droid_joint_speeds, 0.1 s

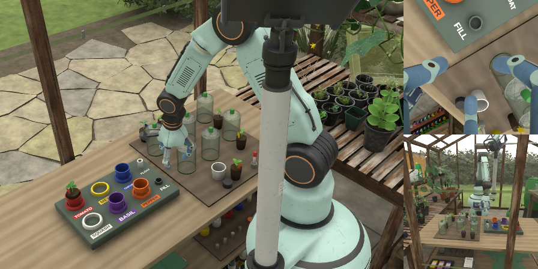R joints -14 26 122 -15 24 87, 428 83 161, 12 -6 -99, 49 -86 11, 61, tips 0 -38 147, 33 19 147, -33 19 147. Torso joints 320. Base. Camera -423 753 1076, 58 -55 -60, -68 -73 1

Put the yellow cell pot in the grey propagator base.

[0.59, -0.16, 0.22, 0.29, -0.06, -0.85, 0.57, 0.000, 0.000, 0.000, 0.000, 0.000, 0.000, 0.000, 0.000, 0.000, 0.000, 0.000, 0.000, 0.00]
